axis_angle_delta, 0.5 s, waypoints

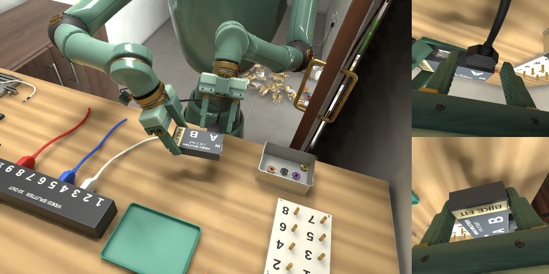R 503 -254 111, 19 41 -89, -91 42 0, 66. L 486 -160 123, 60 -28 -75, 42 91 -1, 56. Camera 941 -330 607, -64 21 -74, 24 97 6

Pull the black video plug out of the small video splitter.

right position: 0.0 0.0 0.1; rotation: -0.96 0.21 -0.18 0.3; gripper: 5.6
left position: 0.3 -0.2 -0.7; rotation: 0.82 0.54 -0.19 0.9; gripper: 5.7
